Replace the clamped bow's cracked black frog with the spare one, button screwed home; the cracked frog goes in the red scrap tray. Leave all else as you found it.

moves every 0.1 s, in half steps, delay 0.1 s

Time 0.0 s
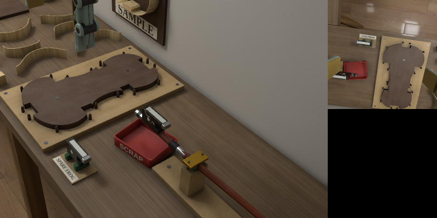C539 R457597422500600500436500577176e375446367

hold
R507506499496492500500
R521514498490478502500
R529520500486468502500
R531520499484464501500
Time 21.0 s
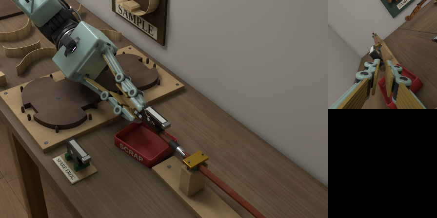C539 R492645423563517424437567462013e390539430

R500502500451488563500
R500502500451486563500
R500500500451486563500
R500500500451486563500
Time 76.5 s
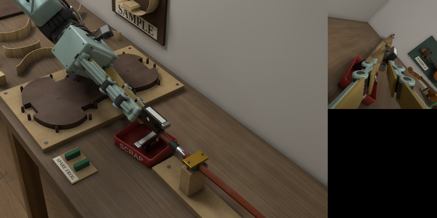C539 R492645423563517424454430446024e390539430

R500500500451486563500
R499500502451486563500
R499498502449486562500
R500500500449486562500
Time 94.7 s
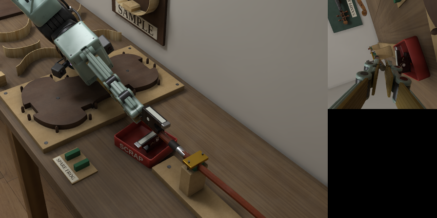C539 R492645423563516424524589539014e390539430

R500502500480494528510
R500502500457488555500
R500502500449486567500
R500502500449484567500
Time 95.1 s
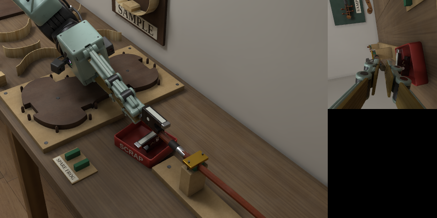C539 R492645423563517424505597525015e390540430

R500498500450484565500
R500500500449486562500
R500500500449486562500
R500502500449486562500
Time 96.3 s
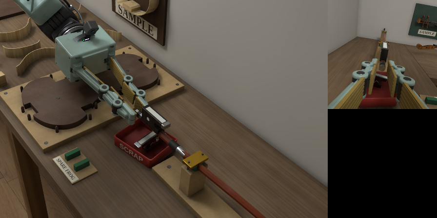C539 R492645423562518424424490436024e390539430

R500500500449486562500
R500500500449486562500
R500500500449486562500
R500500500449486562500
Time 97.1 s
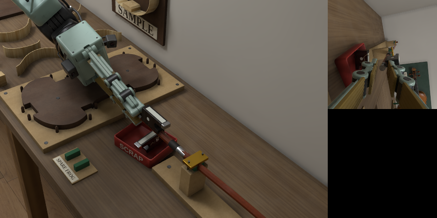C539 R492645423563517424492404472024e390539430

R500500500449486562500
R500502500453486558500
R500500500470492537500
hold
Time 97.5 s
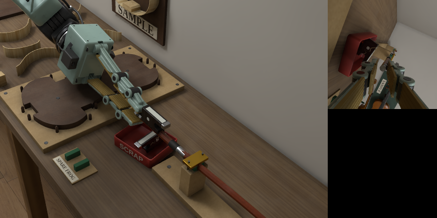C539 R492645423563517424538408510024e390539430

hold
R500500500
R500500500504500495488
R500500500521504474500
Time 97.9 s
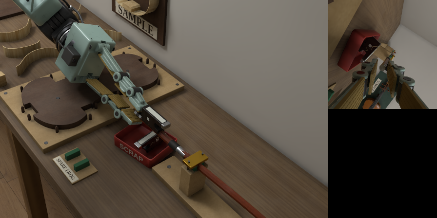C539 R492645423563517424543411515024e390539430

R500500500541510450500
R502502501550514439500
R500502500551516438500
R500502500551514438500
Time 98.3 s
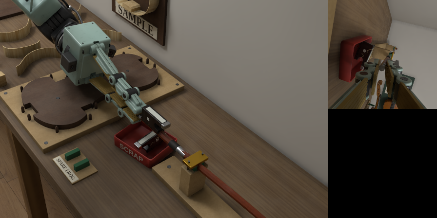C539 R492645423563517424514402489015e390539430

R500502500553514438496
R500502500553514438500
R500502500553514438500
R500502500551512438500
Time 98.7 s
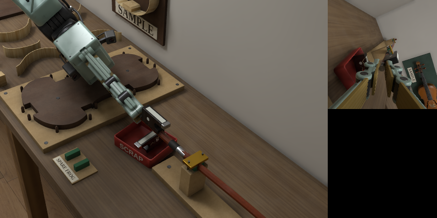C539 R492645423562517424466418454014e390540430

R500502500551512438500
R500502500553512438500
R500502500553512438500
R500502500553514438500
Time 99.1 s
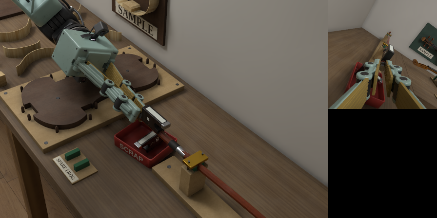C539 R492645423563517424432465436013e390539430

R500502500551514438500
R500502500550514439500
R500502500550514439500
R500502500553516438500
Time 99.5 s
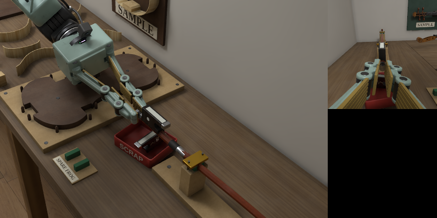C539 R492645423563517424423524441013e390539430

R498502499553516438500
R498502499551516438500
R498502499551516438500
R498502499552516440500
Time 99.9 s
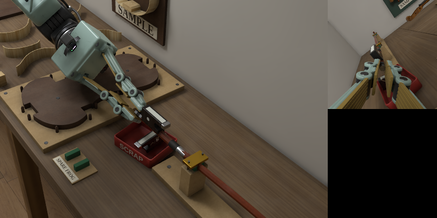C539 R492645423564517425443575468014e390539430

R499502497552516440500
R499502497553516438500
R499502497553516438500
R498502499554516441500
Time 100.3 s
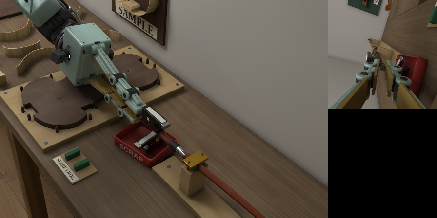C539 R492645423564516425483598507014e390539430

R500502500550514444500
R501502498532510464500
hold
hold
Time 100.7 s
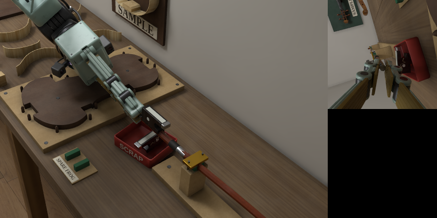C539 R492645423563516424523590538014e390540430

hold
R500502500480494528510
R500502500459488556500
R500502500449484567500
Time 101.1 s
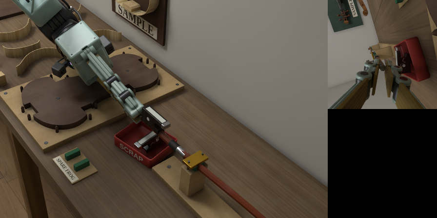C539 R492645423563516424517593534014e390540430

R500500500450484565500
R500500500451486563500
R500500500449486562500
R500500500449486562500
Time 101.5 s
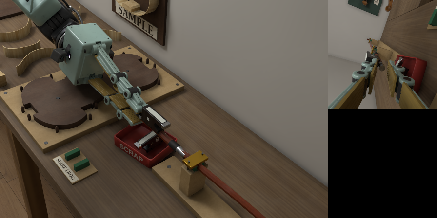C539 R492645423563517424468595495024e390539430

R500500500449486562500
R500500500449486562500
R500500500449486562500
R500500500449486562500
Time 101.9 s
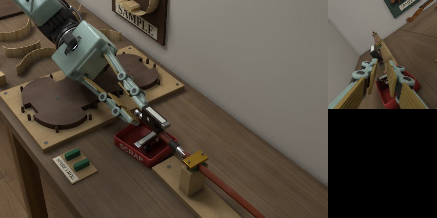C539 R492645423563517424433562458024e390539430

R500500500449486562500
R500500500449486562500
R500500500451486563500
R500500500451486563500
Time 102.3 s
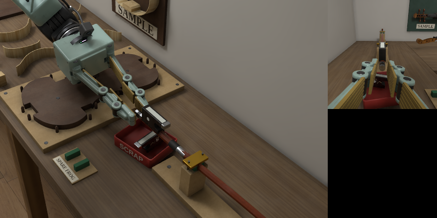C539 R492645423563517424422505437024e390539430

R500500500449486562500
R500502500449486562500
R500500500450486561500
R500498500449484562500
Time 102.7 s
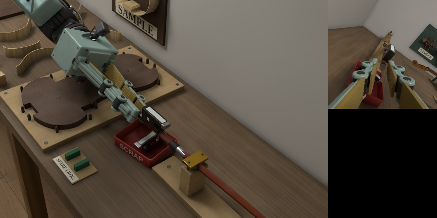C539 R492645423563517424441447439024e390539430

R500500500449484562500
R500500500449486562500
R500500500449486562500
R500500500449486562500
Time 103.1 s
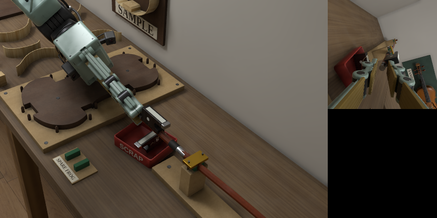C539 R492645423563517424481409463024e390539430

R500500500449486562500
R502500501451486563500
R500500500453488558500
R500500500471492535500
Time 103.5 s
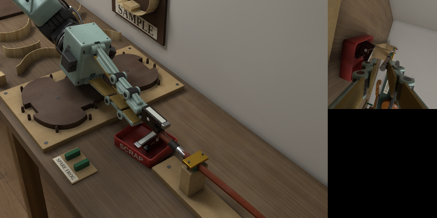C539 R492645423563517424528404501024e390539430

R499502502490496513500
hold
hold
R500502500522506473488
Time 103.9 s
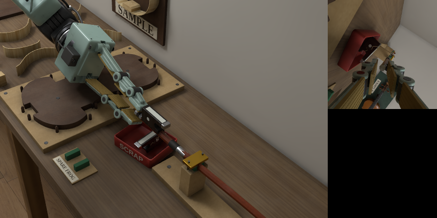C539 R492645423563517424543411515024e390539430

R501500498542512447500
R501500498551514438500
R500502500553516438500
R500502500554516437500
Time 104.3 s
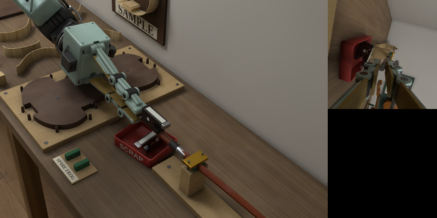C539 R492645423563517424514402489015e390539430

R500502500551514438500
R500502500551514438500
R500502500553514438500
R500502500553514438500
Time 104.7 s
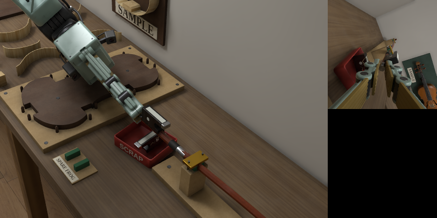C539 R492645423563517424466418454014e390540430

R501502498551512438500
R501502498551514438500
R500502500553514438500
R500502500550514439500
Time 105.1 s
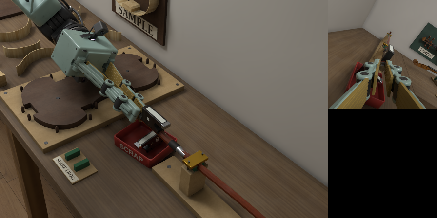C539 R492645423563517424432465436013e390539430

R501502498550514439500
R501502498551514438500
R501502498551514438500
R500502500551514438500
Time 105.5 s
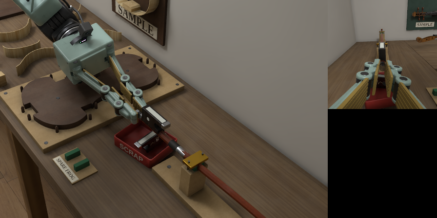C539 R492645423563517424423525441013e390539430

R500502500551514438500
R499502497553516438500
R499502497553516438500
R499502497552516440500
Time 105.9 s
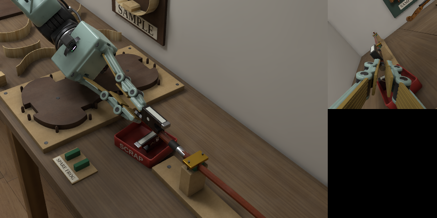C539 R492645423563517425443576468014e390539430

R498502499550516439500
R499502497553516438500
R499502497553516438500
R501502498552516440500
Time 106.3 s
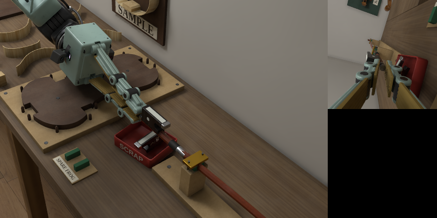C539 R492645423563517424483598507014e390539430

R500502500548514443500
R501502498531508466500
R501502498512504488500
hold
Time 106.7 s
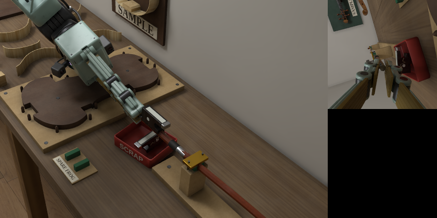C539 R492645423563517424522590538014e390539430

hold
R500500500500500500500
hold
hold
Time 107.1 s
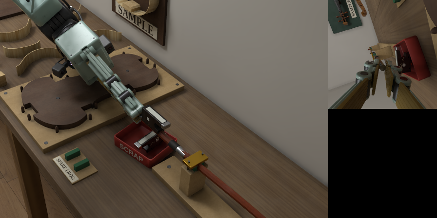C539 R492645423563516424524589539014e390540430

hold
R500500500483494527510
R501502498464488549500
R501502498456486557500
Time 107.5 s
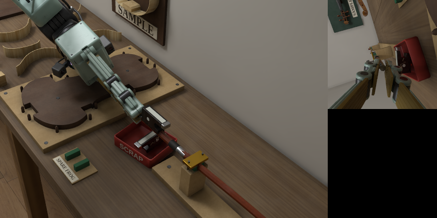C539 R492645423562517424517592534015e390540430

R500502500453486560500
R499500502452486561500
R499500502451486563500
R500500500449486562500
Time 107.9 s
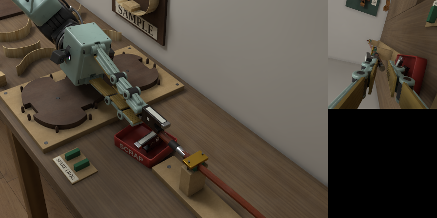C539 R492645423563517424473596499024e390539430

R500500500449486562500
R500500500449486562500
R500500500449486562500
R500500500449486562500
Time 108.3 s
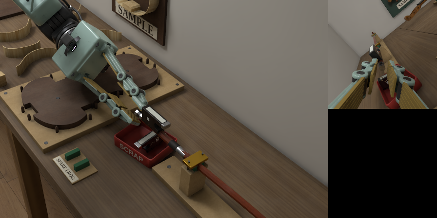C539 R492645423563518424435566462024e390539430

R500500500449486562500
R500500500449486562500
R500502500449486562500
R500500500449486562500
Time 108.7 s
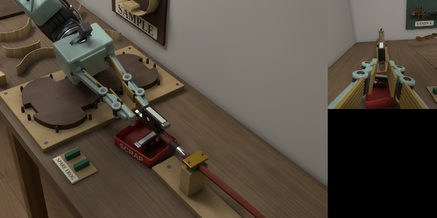C539 R492645423563517424422511438024e390539430

R500500500449484562500
R500500500452484561500
R500500500451486563500
R500498500449486562500
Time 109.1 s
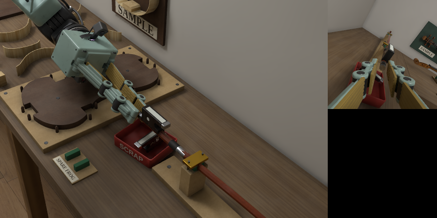C539 R492645423563517424438453437024e390539430

R500500500449486562500
R500500500449486562500
R500500500449486562500
R500500500449486562500
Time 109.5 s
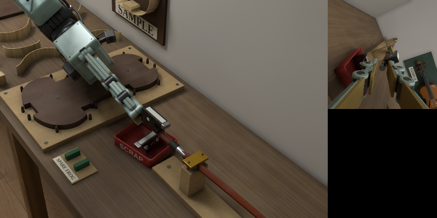C539 R492645423563517424476411460024e390539430

R500500500450486561500
R500500500449486562500
R500500500449486562500
R500500500463490547500
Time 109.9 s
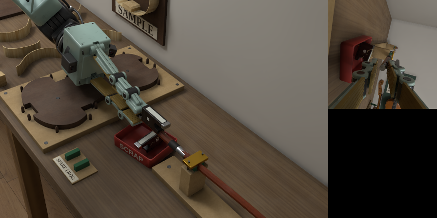C539 R492645423563517424523403497024e390539430

R500500500484494521500
R500500500
hold
R502500501501502498488
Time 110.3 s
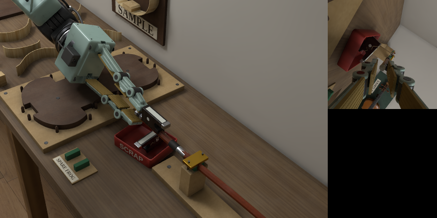C539 R492645423563517424543411516024e390539430

R500500500515504483500
R500500500535510459500
R500500500547514442500
R500502500551514438500
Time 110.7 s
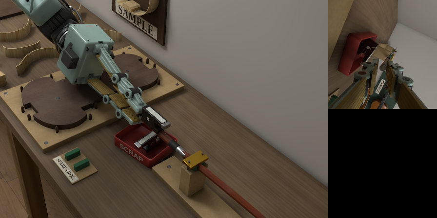C539 R492645423563517424529404503015e390539430

R500502500551514438500
R500502500553514438497
R500502500553514438500
R500502500553514438500
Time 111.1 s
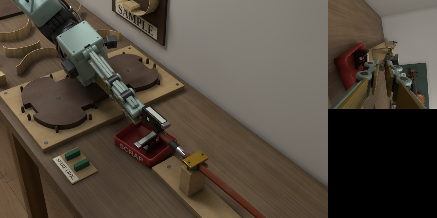C539 R492645423563516424482408465014e390539430

R500502500553514438500
R500502500553514438500
R501502498552514440500
R501502498553514438500
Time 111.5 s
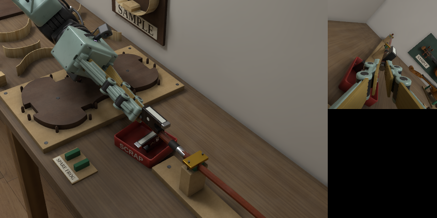C539 R492645423563517424441446440013e390539430

R501500498551514438500
R501500498551514438500
R501500498551514438500
R501500498551514438500
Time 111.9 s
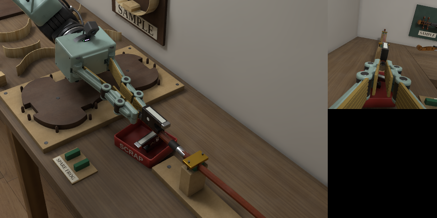C539 R492645423563517424423504437013e390539430

R501500498550514439500
R501500498551516438500
R499500497551516438500
R499502497551516438500
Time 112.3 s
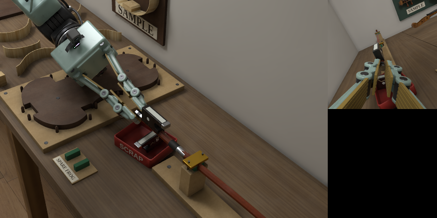C539 R492645423563517425432560457013e390539430

R499502497552516440500
R499502497552516440500
R499502497553516438500
R498502499553516438500
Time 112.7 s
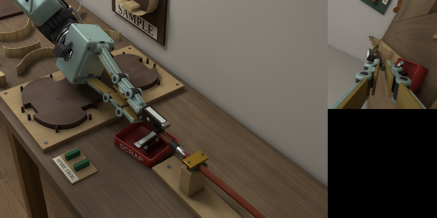C539 R492645423564517425467594493014e390539430

R500502500553516438500
R501502498553516438500
R501502498539512454500
R501502498520506481500
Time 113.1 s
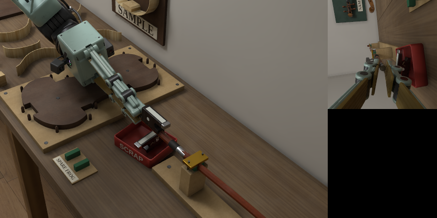C539 R492645423563516424514594532015e390539430

hold
hold
R501502498480492528510
R501502498460486554509
